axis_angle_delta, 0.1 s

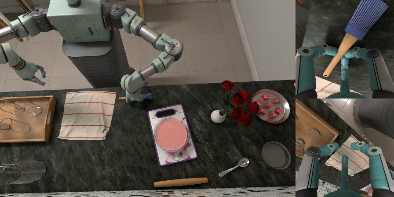R 370 -227 1109, 0 0 -100, -17 99 0, 34, tips 0 -25 147, 21 12 146, -22 13 147. L 430 275 909, 0 0 -100, 47 88 0, 11, tips 0 8 132, 22 -14 132, -6 -3 131. Base. Camera 806 382 1899, -36 -3 -93, 3 100 -4

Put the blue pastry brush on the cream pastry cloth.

right position: 0.0 0.0 0.0; gripper: 3.3; thumb: 0.0 0.0 0.0; index: 0.0 0.0 0.0; middle: 0.0 0.0 0.0
left position: 0.0 0.0 -0.1; gripper: 0.0; thumb: 0.0 -0.6 -0.4; index: -0.9 0.7 -0.5; middle: 0.7 0.4 -0.6
base: 0.0 0.0 0.0
